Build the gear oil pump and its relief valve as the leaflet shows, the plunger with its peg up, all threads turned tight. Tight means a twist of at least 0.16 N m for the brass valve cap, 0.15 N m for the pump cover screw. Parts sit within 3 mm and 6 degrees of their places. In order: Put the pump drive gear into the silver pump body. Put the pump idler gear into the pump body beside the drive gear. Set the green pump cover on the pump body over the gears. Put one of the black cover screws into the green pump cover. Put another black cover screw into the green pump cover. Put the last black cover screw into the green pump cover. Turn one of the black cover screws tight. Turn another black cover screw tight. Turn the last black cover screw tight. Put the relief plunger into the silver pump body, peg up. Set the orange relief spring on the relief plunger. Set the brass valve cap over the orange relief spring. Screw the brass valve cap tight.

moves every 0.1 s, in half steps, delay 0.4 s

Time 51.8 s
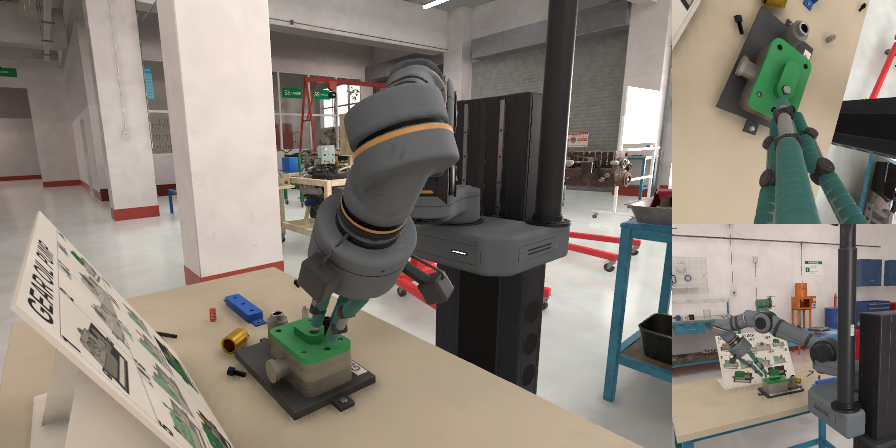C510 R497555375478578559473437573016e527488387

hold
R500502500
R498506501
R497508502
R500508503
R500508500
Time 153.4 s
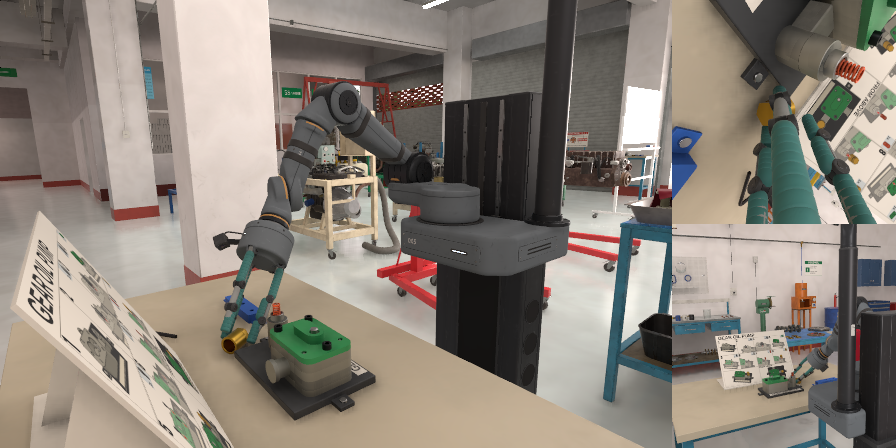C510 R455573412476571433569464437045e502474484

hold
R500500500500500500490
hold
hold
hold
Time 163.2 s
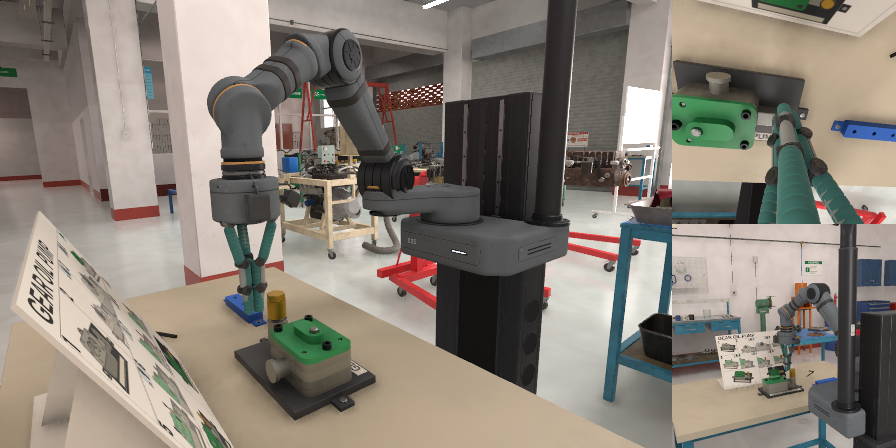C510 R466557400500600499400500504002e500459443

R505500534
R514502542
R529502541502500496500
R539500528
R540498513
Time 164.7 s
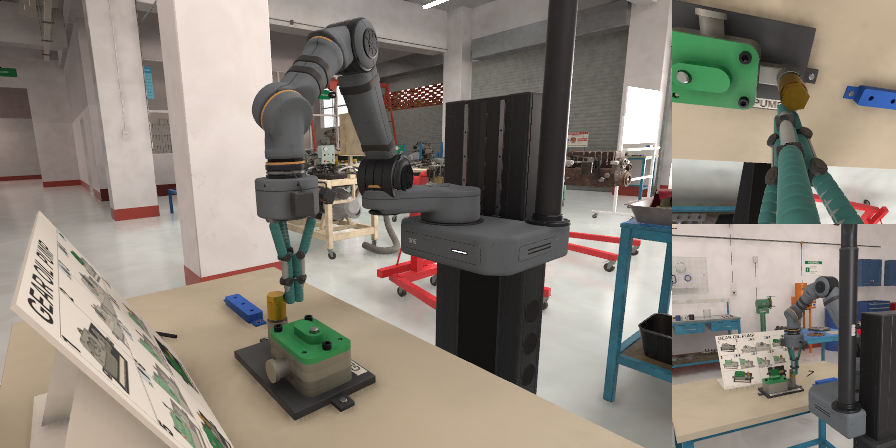C510 R481558410500600500400500504002e508452451

R448500497
R454500515
R464500525
R473500530
R482500536
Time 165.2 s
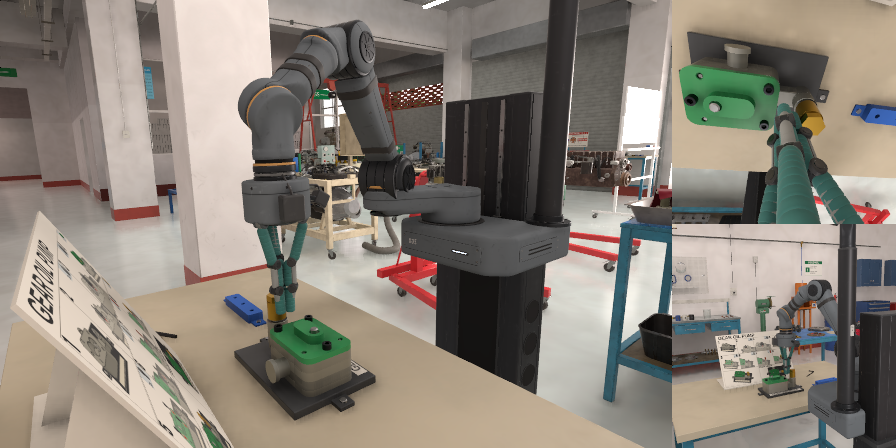C510 R477558400501600499400501504002e505455444

R494500545
R511500547
R529500541
R538500527
R541500514
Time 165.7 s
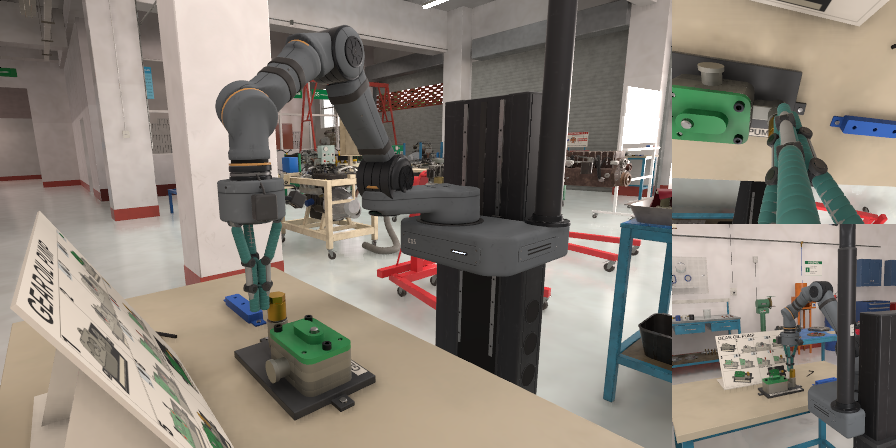C510 R467558405499600498400499504002e501456447

R538500504
R542500493
R540500477
R533500460
R517498452
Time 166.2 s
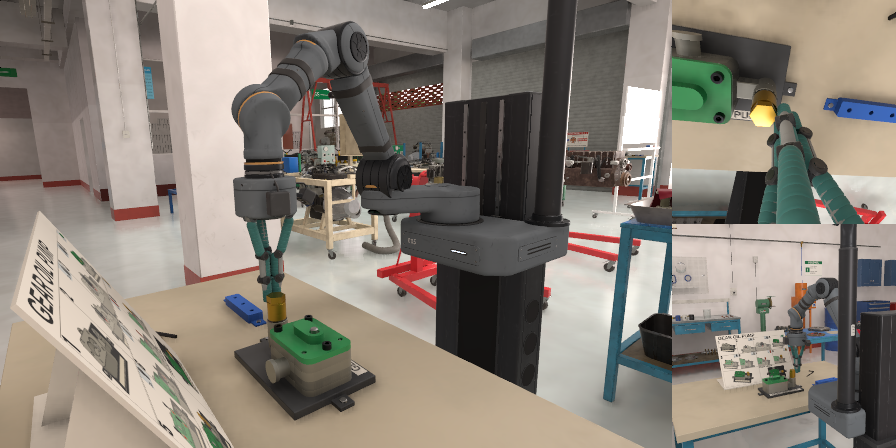C510 R472558414499600499400499504002e505453453

R498500451
R487500460
R482500466
R471496464498492504500
R466492465500478503500
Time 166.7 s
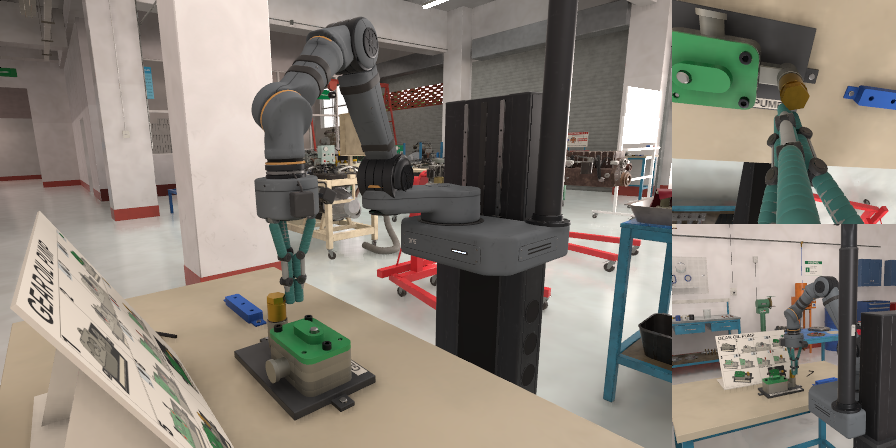C510 R481558411501600501400501504002e508452451

R470482473498462501500
R485466486498446501500
R490462507498436501540
R494472532500432500540
R495488546500430500540
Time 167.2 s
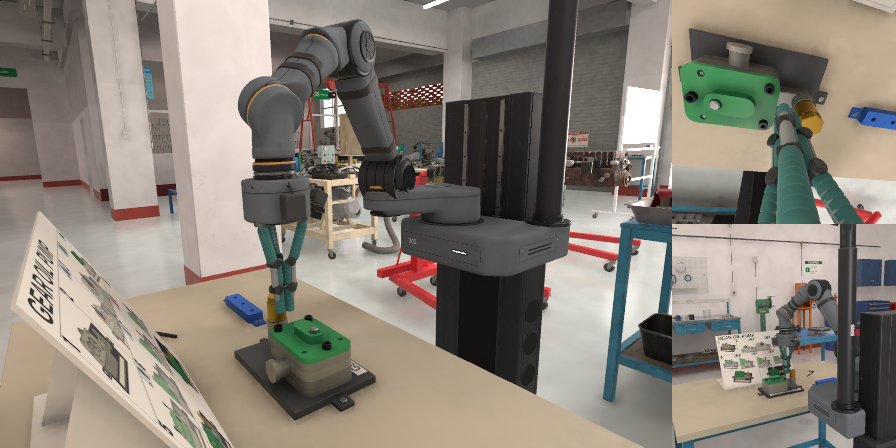C510 R477557400501600500400501497002e506455443

R497500542500430500540
R500510527500432500500
R501522512503432500500
R500530503503432500500
R500532500500432500500
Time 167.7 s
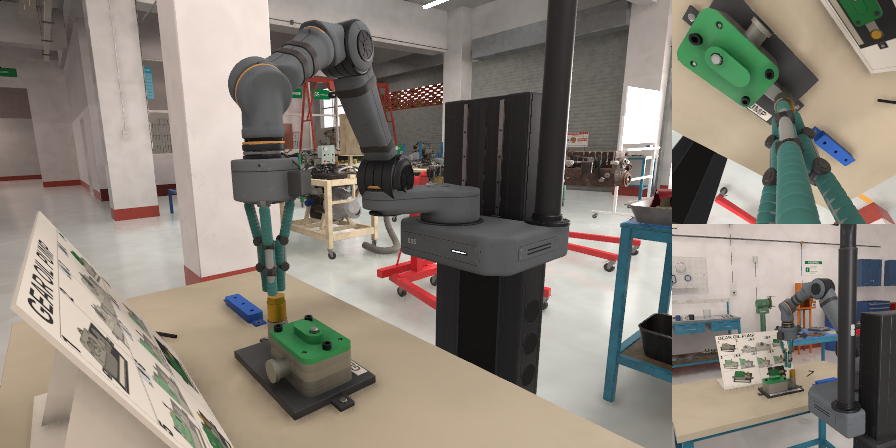C510 R474550404500600499419500442013e506453449

R500526500499432498500
R500516500500430500500
R500508500500444500460
R500502500500472500460
R500500500500494500460
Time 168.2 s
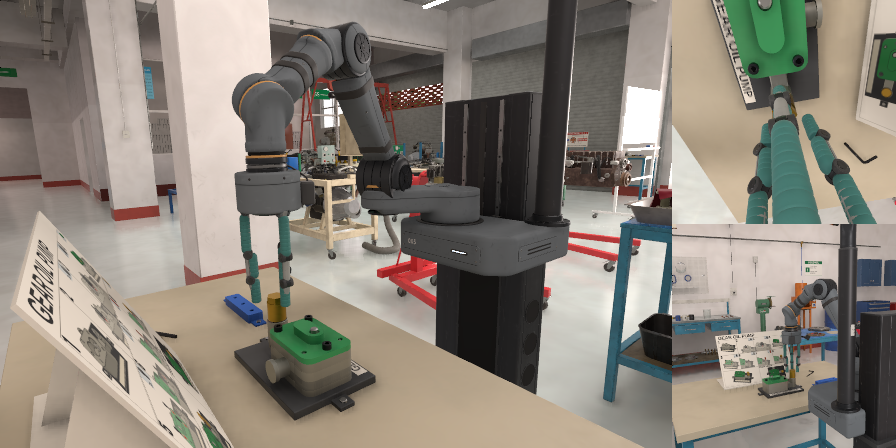C510 R474556408500600500470500404046e505454450

R500500500500500500462
hold
hold
hold
hold
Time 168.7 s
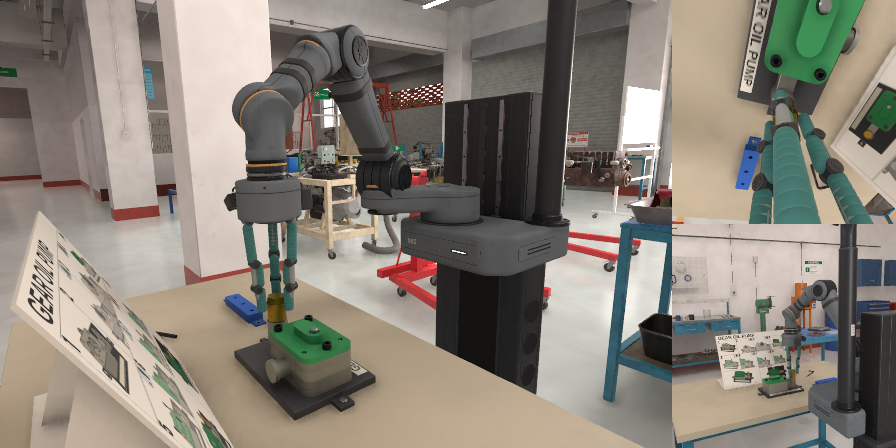C510 R474558408500600500509500400031e504455450

hold
hold
R500500500500518500500
R500500500500540500500
R500500500500568500500
R500500500500592500500
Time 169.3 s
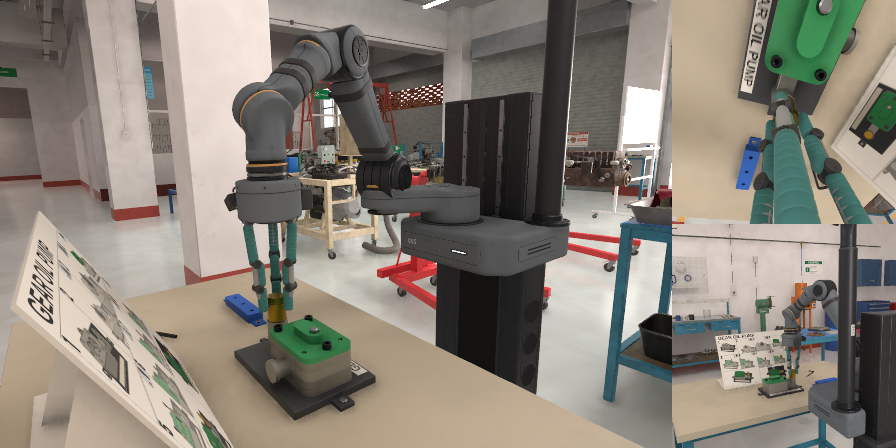C510 R474558408500600500509500400030e504455450

R500500500500604500500e500502503
R500500500500606500500
R500500500500606500500
R500500500501606502500
R500500500501606502500
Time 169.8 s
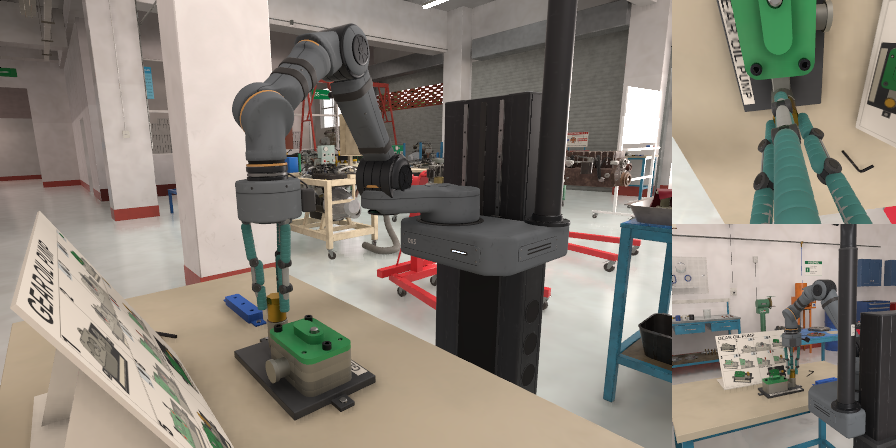C510 R474558408501600500462500408030e504455449

R500500500500606500500
R500500500500606500500
R500500500500606500500
R500498500500606500500
R500498500500606500500
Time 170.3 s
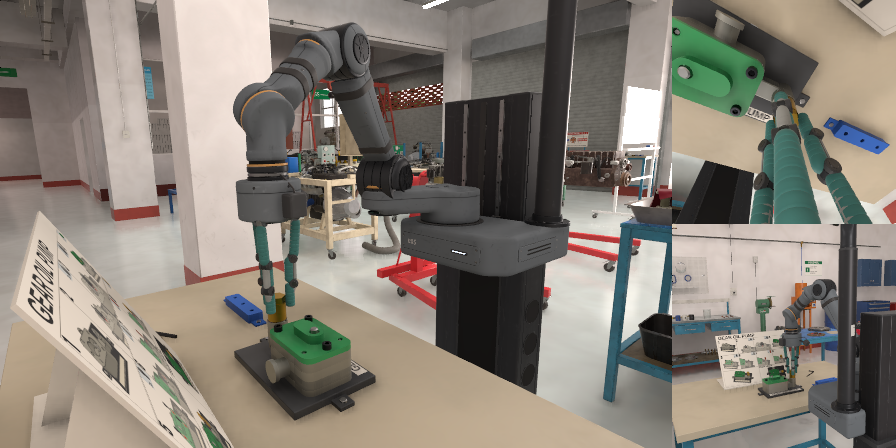C510 R474558408500600500402500483030e504455449

R500498500500606500500
R500498500500606500500
R500498500500608500500
R500498500500604500500
R500500500500458500500
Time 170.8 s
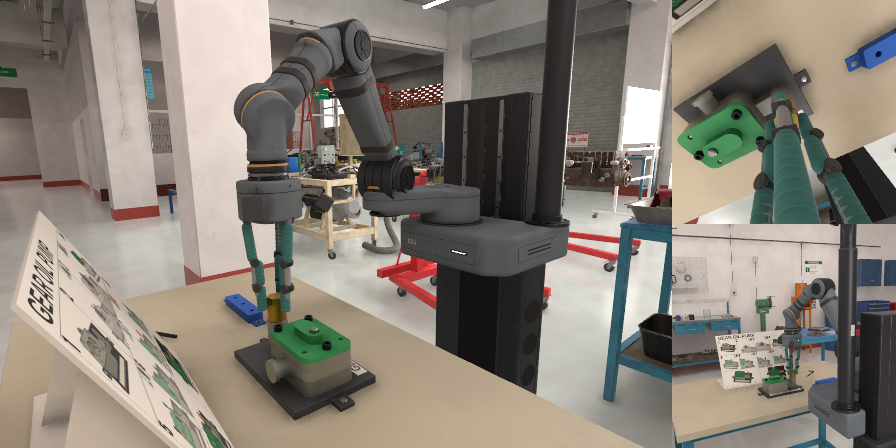C510 R474558408500600499432500574030e505453448

hold
hold
hold
hold
R500500500500510500500
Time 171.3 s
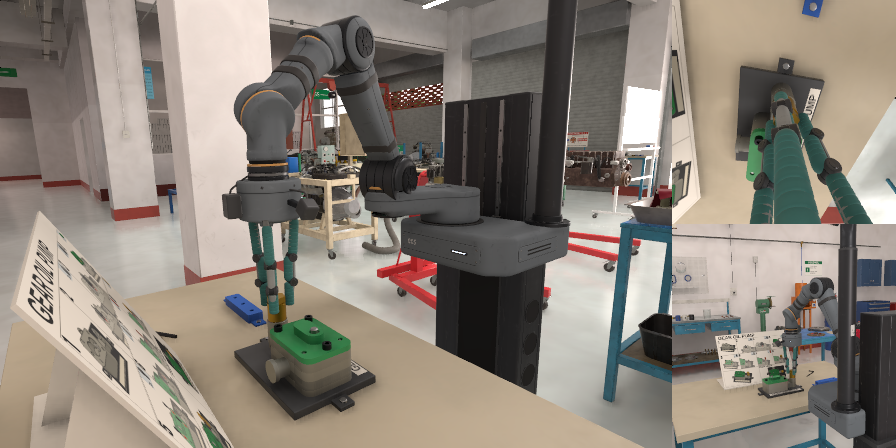C510 R474558408500600500487500599030e506453447

R500500500500518500514
R500500500500514500500
hold
hold
hold
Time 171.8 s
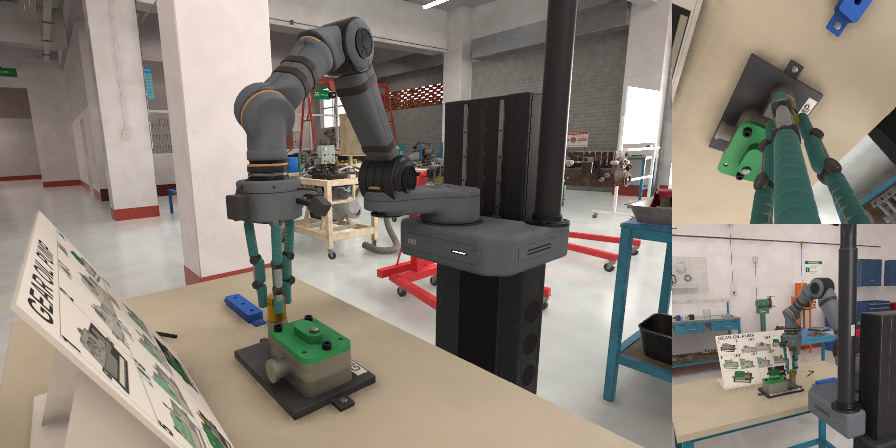C510 R474558408500600500469500595030e506453447

hold
R500498500500498500500
R500488500500490500500
R501470502498484501500
R505446504497488502500
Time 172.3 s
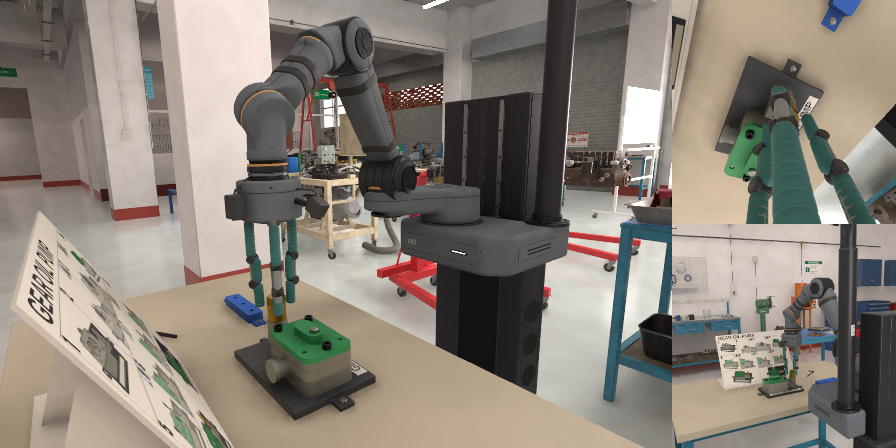C510 R474558408500600500475500597044e506453447

R512426509496496505500
R526412521490498513500
R541408531483500520540
R546416538482500523540
R541434534484500519540
